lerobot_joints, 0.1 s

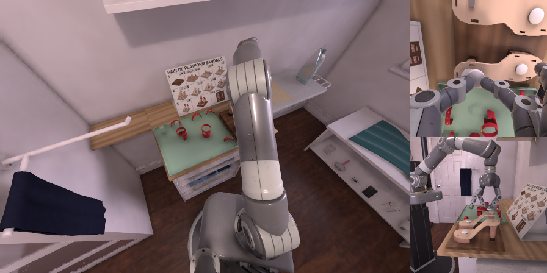R joints -25 45 -32 69 -1 86 112, 722 80 167, -1 0 -100, -81 -59 0, 9, tips 0 -19 175, 30 95 176, 0 13 177, -30 98 176. Torso joints 813. Camera 11 168 757, 56 9 -82, 15 -99 0
{"j1.pos": -25.1, "j2.pos": 45.5, "j3.pos": -32.3, "j4.pos": 69.1, "j5.pos": -1.2, "j6.pos": 85.8, "j7.pos": 112.2, "grip.pos": 6, "thumb_x.pos": 0.0, "thumb_y.pos": -18.9, "thumb_z.pos": 175.4, "index_x.pos": 30.3, "index_y.pos": 95.3, "index_z.pos": 175.7, "middle_x.pos": 0.0, "middle_y.pos": 13.1, "middle_z.pos": 177.4, "ring_x.pos": -30.3, "ring_y.pos": 97.5, "ring_z.pos": 175.5, "t1.pos": 813.3}

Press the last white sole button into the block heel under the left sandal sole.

{"j1.pos": -17.7, "j2.pos": 52.0, "j3.pos": -31.6, "j4.pos": 57.7, "j5.pos": -1.5, "j6.pos": 90.9, "j7.pos": 108.4, "grip.pos": 0, "thumb_x.pos": 0.0, "thumb_y.pos": -10.8, "thumb_z.pos": 172.1, "index_x.pos": 30.3, "index_y.pos": 95.1, "index_z.pos": 175.8, "middle_x.pos": 0.0, "middle_y.pos": 0.3, "middle_z.pos": 171.5, "ring_x.pos": -30.3, "ring_y.pos": 97.2, "ring_z.pos": 175.7, "t1.pos": 813.3}
